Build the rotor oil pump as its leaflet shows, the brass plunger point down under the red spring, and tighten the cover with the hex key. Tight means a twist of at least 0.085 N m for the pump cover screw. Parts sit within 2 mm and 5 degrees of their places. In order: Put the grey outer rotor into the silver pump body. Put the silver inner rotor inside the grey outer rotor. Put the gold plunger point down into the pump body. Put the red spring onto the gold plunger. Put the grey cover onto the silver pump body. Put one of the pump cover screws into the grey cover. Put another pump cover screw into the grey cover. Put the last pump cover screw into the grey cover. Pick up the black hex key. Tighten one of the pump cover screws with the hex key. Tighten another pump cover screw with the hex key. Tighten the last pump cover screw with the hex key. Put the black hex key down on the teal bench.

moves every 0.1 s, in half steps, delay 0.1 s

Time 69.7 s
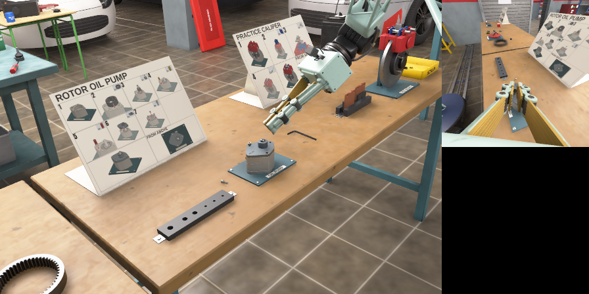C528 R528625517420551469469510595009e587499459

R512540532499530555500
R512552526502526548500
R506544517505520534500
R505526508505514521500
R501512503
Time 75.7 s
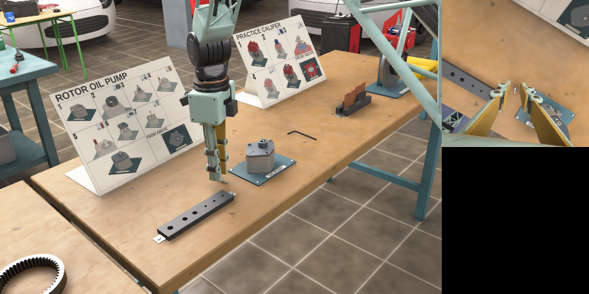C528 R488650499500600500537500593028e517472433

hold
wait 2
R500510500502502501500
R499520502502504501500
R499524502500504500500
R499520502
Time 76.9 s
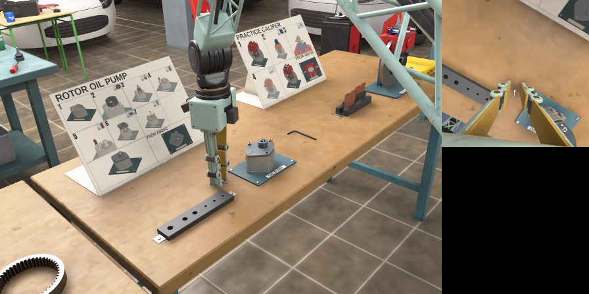C528 R488655499500600500540500592028e516475435

hold
hold
hold
hold
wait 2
R502484501496500500500
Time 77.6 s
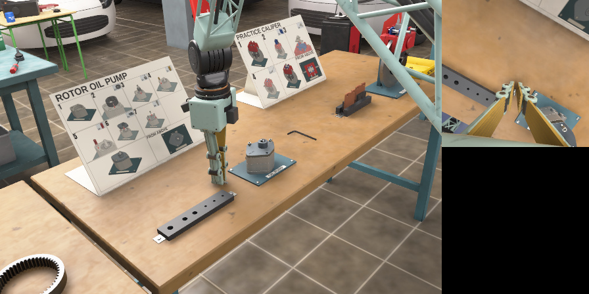C528 R488654499500600500540500592008e516475435

R506464502490498503500
R511434506483498505500
R516418510476498508500
R521426512468496516500
R524448515465496521500
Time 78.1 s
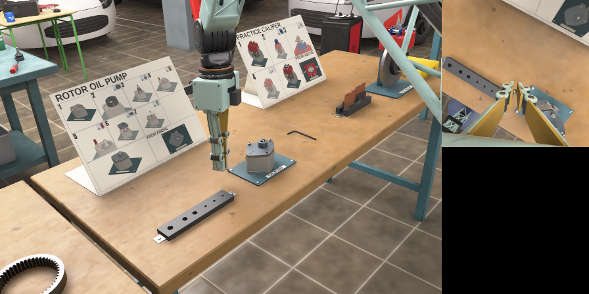C528 R490639500496599488538513592008e525471436

R524472515464496527500
R525484513469498533500
R529490513474500537500
R531488514478502541500
R531488514483504545500
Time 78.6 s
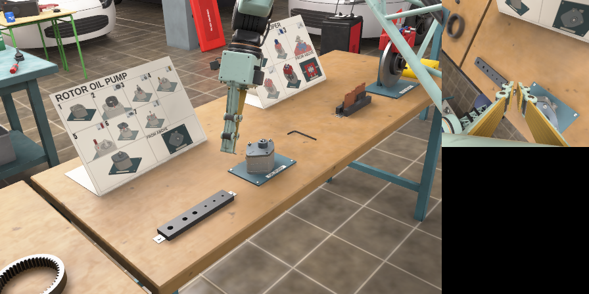C528 R498632504472588462527545585008e543483449

R532488512487506546500
R533488510493508548500
R535488509497512548500
R535488509504516548500
R536486507510516548500
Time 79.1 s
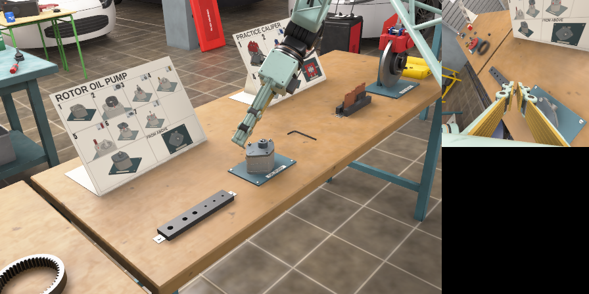C528 R507629507434565462509558581008e566490456

R537486505516520544500
R537488505521524542500
R538488501524526539500
R537490499528528534500
R534490495534532530500
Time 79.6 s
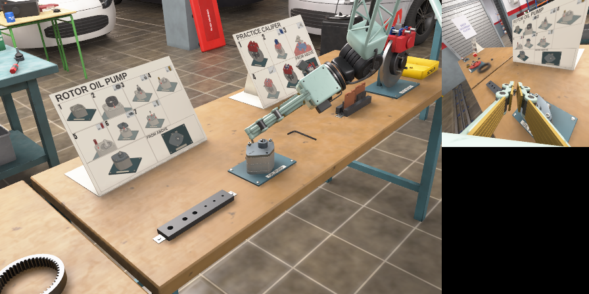C528 R516625508411543487508544589008e587490455

R532492495536534524500
R530506494536536518500
R524524492538534512500
R520540492536534507500
R515548495531530503500
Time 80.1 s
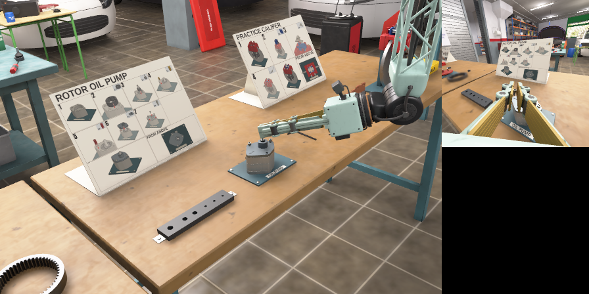C528 R524629506408523533536511593008e598494455

R510540495521522501500
R506524496513514500500
R503510499507506498500
hold
hold
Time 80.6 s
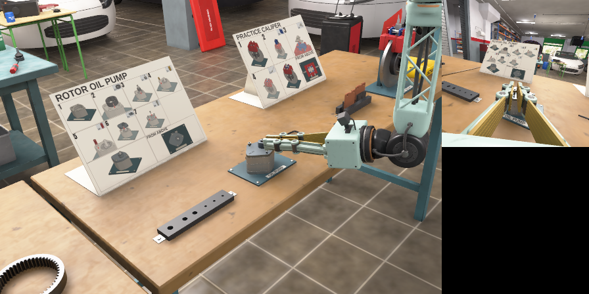C528 R526635505413518547547500588008e598502459

hold
hold
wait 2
R500502500
R500506500
R500510500
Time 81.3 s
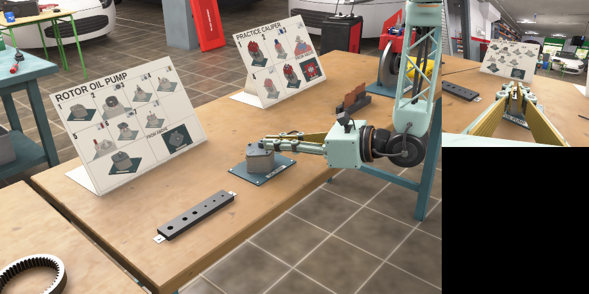C528 R526635505413518546547500588008e598502459

R500512500
R500512500
R500510500
hold
R500502500
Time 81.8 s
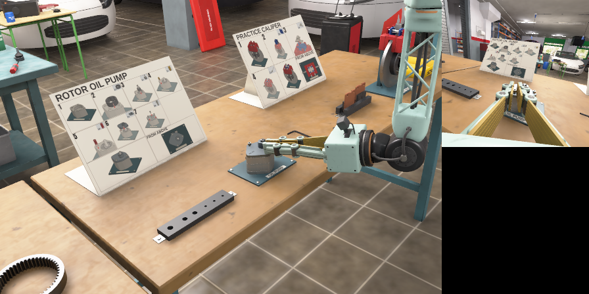C528 R526638505413518546547500588008e598505460

hold
hold
R498500499500500500511
hold
R500500500
hold
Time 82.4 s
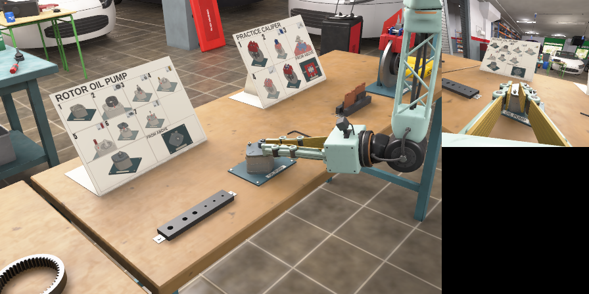C528 R526638505413518546547500588020e598505460

hold
hold
R500484500
R501466503497500501500
R505448508493494502500
R512444519488486504494
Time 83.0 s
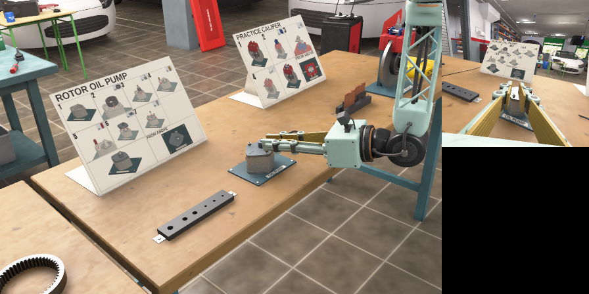C528 R526630507412518543545504589020e598499458

R522464534479476505500
R528494546471468504500
R531514554466464500500
R531520554466466494500
R529520553466470488500
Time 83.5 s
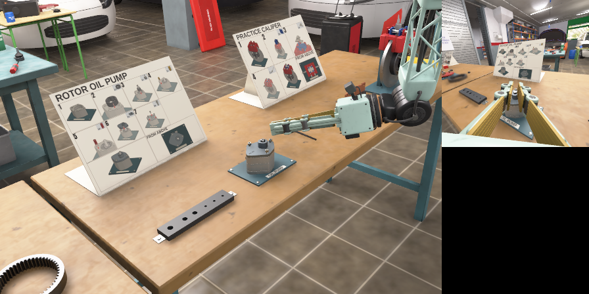C528 R534630520404527507516532594014e604502458

R527520553466474481500
R525520554467478473500
R525520554471482468500
R522520555473486462500
R522520555475490457500
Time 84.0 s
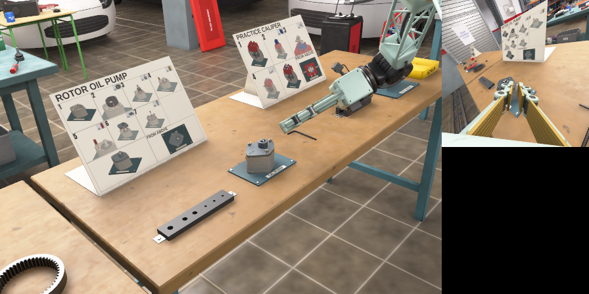C528 R542635533415548478509554584014e599517464

R520520554481494453500
R520520554487498448500
R519520552492504446500
R520520550497508445500
R519522547504512444500
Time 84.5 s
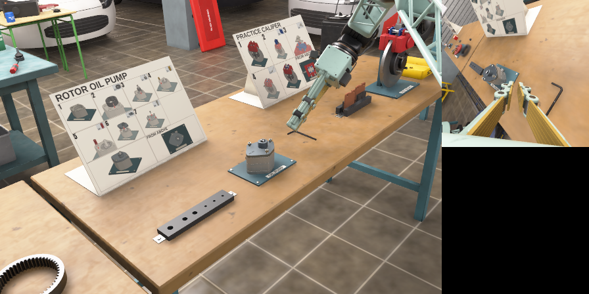C528 R549640548446578467535556575014e586526468

R519524547510516444500
R518520545516520444500
R519522546523524444500
R517524540525524450500
R517526534529522457500
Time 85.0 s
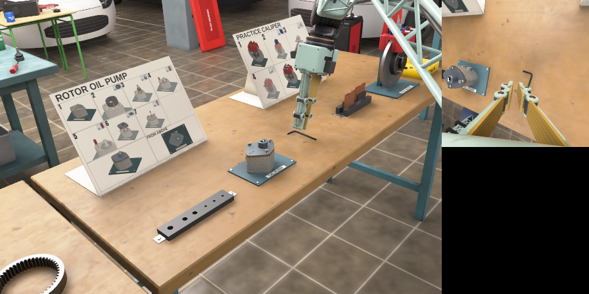C528 R556647561487598487571519568014e571516466

R512528526525518467500
R503522514519512477500
R502518507514506486500
hold
hold
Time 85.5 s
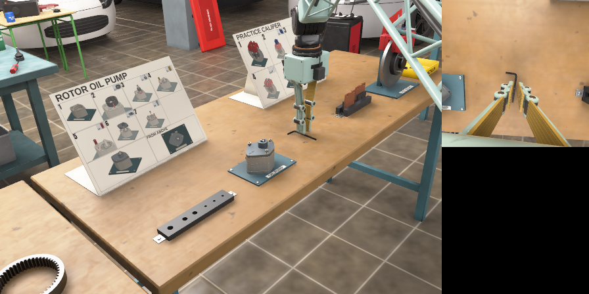C528 R558652565500600499578501563014e564508463

hold
hold
R498502499
hold
R498502499
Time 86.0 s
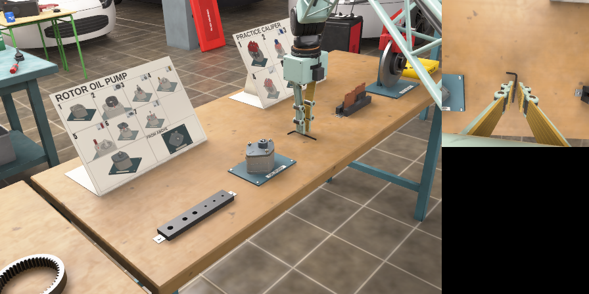C528 R557652565500600500578500563014e563508463

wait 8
R502498501
hold
hold
hold
R500504500
R500508500
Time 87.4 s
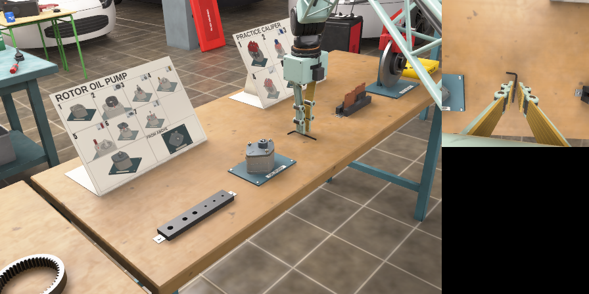C528 R557652565500600500578500563014e563508463

R500514500
R500516500
R500516500
R500510500
R500508500
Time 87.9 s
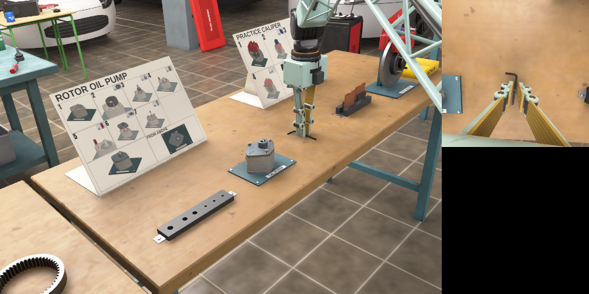C528 R557655565500600500578500563014e563510464

hold
hold
R500510500
R500512500500500500493
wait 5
R500510500498500499496
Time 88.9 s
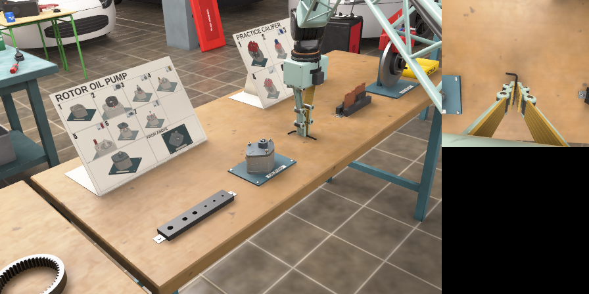C528 R557655565500600500578500563005e563510464

hold
hold
R500510500500500500508
hold
hold
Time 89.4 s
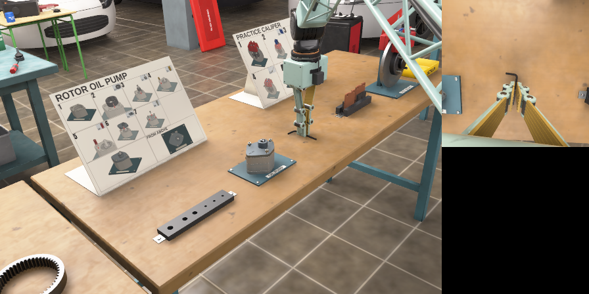C528 R557655565500600500578500563005e563510464

hold
hold
R497494497500496500500
R493474491500492500500
R480436478498480499500
R467406467496464499500
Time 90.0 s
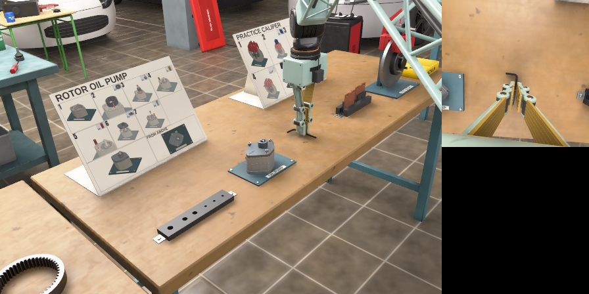C528 R555649563500600500572500569006e562504461

R453392453494450498500
R444394443492440497500
R438414437492434499500
R437440434491430501500
R437474434489430500500
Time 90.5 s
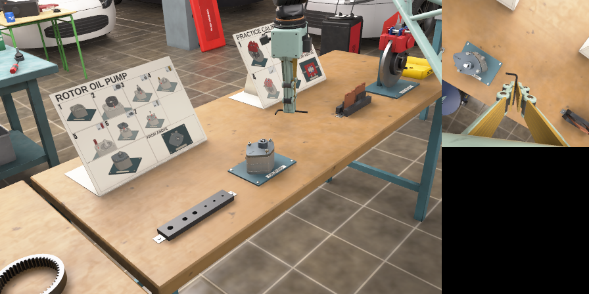C528 R539624546502600499516501599006e553479448

R437492434489430500500
R436504436491430501500
R436504436491432501500
R436504436491432501500
R437506434490432503500
